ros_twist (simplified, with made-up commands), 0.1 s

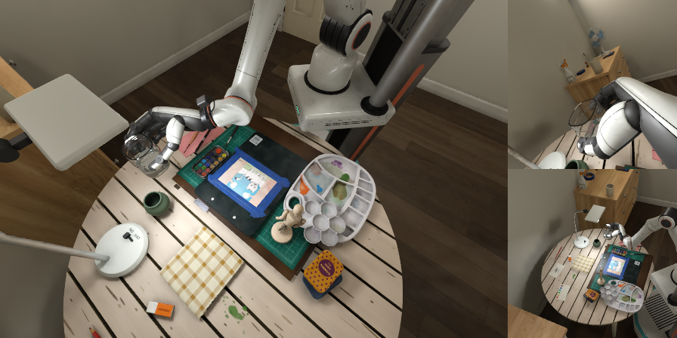R 672 306 134, 66 62 -41, 71 -70 9, 73, tips 22 20 177, 30 113 178, 5 114 178, -18 114 173, -39 111 155. Camera 402 651 596, -5 -50 -86, -99 10 0

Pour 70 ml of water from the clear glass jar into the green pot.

twist: {linear: {x: -0.025, y: 0.047, z: -0.006}, angular: {x: -0.57, y: -0.01, z: 0.23}}
gripper: {position: 0.058}
thumb: {thumb_x: 0.000, thumb_y: 0.000, thumb_z: 0.000}
index: {index_x: 0.000, index_y: 0.000, index_z: 0.000}
middle: {middle_x: 0.000, middle_y: 0.000, middle_z: 0.000}
ring: {ring_x: 0.000, ring_y: 0.000, ring_z: 0.000}
little: {little_x: 0.000, little_y: 0.000, little_z: 0.000}
